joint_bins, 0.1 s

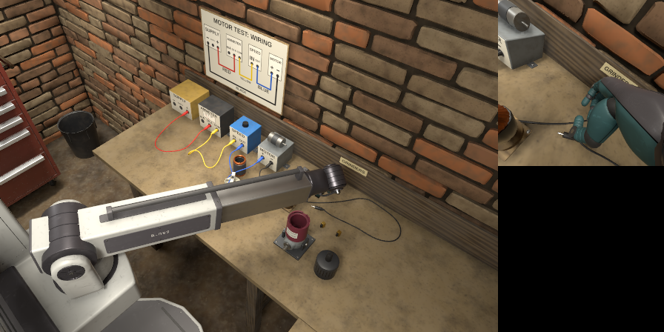R joints 25 83 250 30 -63 -42, 794 -239 921, -9 17 -98, 98 19 -5, 7, tips 17 29 104, 18 67 106, 6 36 87, -9 31 78, -19 32 70. Torso joints 704. Base. Camera -5 -612 1957, 50 46 -74, 68 -73 1

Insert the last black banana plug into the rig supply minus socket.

132 126 137 135 119 106 20 128 128 128 128 128 128 128 128 128 128 128 128 128 128 128 128 128 128 128
